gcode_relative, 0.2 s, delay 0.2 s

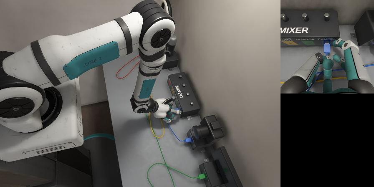R 552 89 45, 73 0 -68, -55 -58 -59, 26, tips 0 16 124, 38 -13 150, 15 21 144, 13 -17 91, -23 -8 144. Base. Camera 291 -268 936, 11 49 -87, 97 -23 0

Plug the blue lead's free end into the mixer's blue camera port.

G91 G1 X0.0 Y0.0 Z0.0 A0.0 B0.0 C0.0 S27.1
M100 (middle) 0.0 0.0 1.0
M100 (little) 0.0 0.0 1.0
